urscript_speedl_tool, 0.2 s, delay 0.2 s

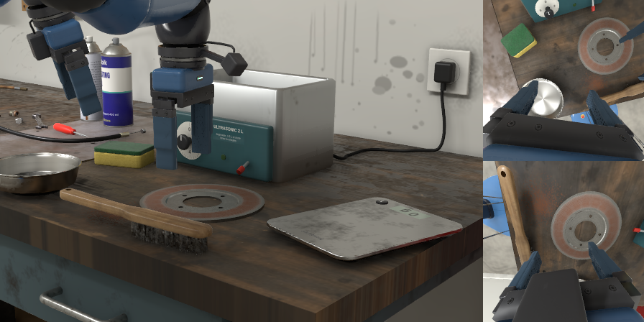R -79 258 1082, 0 100 0, 41 0 91, 94. L -243 197 1181, 23 95 20, 42 8 -90, 94. Camera 352, 0 24 97, 100 -1 0

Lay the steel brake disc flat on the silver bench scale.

speedl(in_tool([0.000, 0.000, 0.000, 0.00, 0.00, 0.00]), a=5) # right
rq_move(0) # right
speedl(in_tool([0.000, 0.000, 0.000, 0.00, 0.00, 0.00]), a=5) # left
rq_move(0) # left
